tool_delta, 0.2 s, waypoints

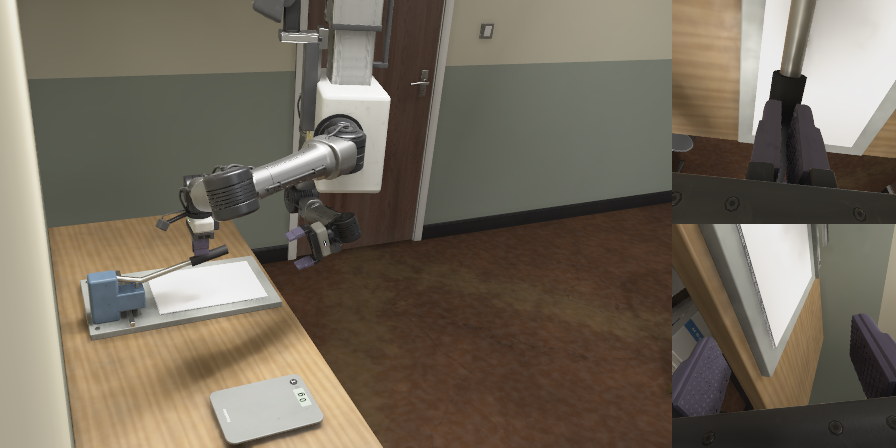R -57 927 1732, -87 31 -38, -29 -95 -12, 94. L -300 840 1547, 1 100 1, -40 -1 92, 9. Base. Camera 1877, 3 43 90, 100 -7 0

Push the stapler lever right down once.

R499499498499500500500 L498499507501501500501 B500499500
